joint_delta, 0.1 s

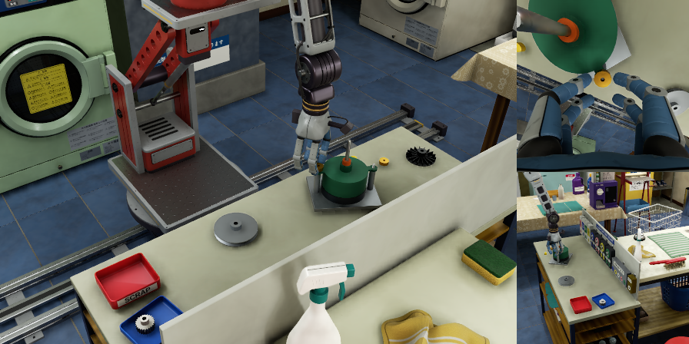R joints 3 61 100 0 19 57, 729 -32 98, 0 0 -100, 49 -87 0, 31, tips 18 -23 147, 18 23 147, -18 23 147, -18 -22 146. Torso joints 565. Base. Camera 1536 -772 911, -64 46 -61, 58 81 0

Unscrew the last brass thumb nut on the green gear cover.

R490498506498496811499t500500500i500500500m500500499r500500500
